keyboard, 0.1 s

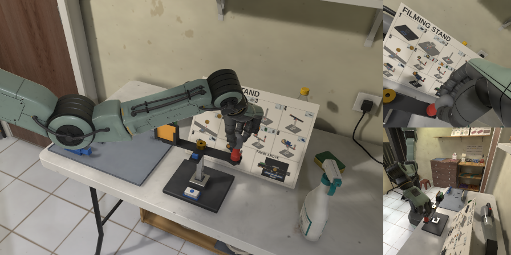R 142 607 724, 1 100 -1, 63 1 77, 21, tips 20 35 148, 31 74 150, 8 76 149, -13 52 67. Camera 862, 1 62 79, 100 -2 0

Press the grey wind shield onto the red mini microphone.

> r1 x15
